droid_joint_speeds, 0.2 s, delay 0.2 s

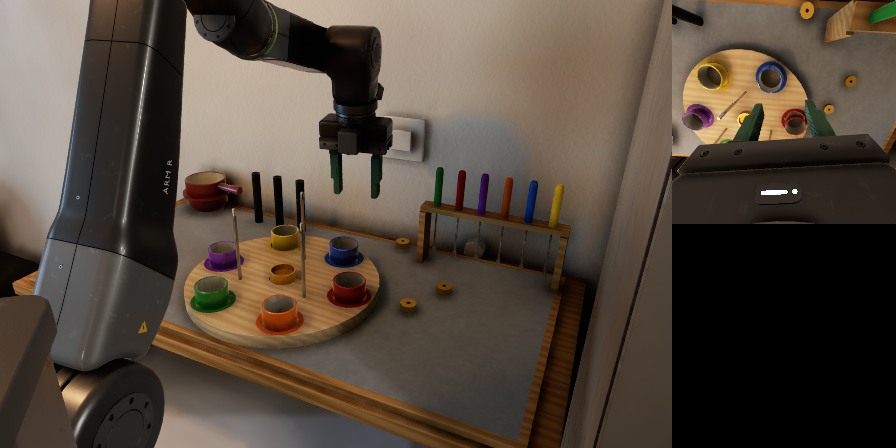R joints 35 35 69 0 72 -3, 479 -377 184, 6 -4 -100, -54 -84 0, 55. Torso joints 462. Base. Camera -337 -146 511, 88 -21 -42, -23 -97 -1

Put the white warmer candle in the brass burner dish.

[0.26, 0.30, -0.73, -0.01, 0.28, -0.06, 0.50, 0.000, 0.000, 0.000, 0.00]
